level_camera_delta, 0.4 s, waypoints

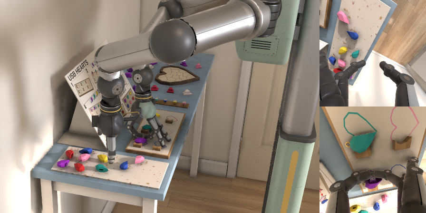R -16 852 1459, 5 99 -15, 95 -10 -31, 6, tips 0 -14 129, 23 88 141, 0 10 131, -23 81 144. L -112 752 1192, -1 100 5, 18 5 -98, 33, tips 0 26 145, 23 -102 129, 0 -25 146, -23 -103 129. Base. Camera 1669, 2 44 90, 100 -5 0

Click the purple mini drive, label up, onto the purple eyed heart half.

R500496499524499492494t500504498i500501499m500493496r500500500 L500500499500500500499t500500500i500500500m500501500r500499500 B500500500
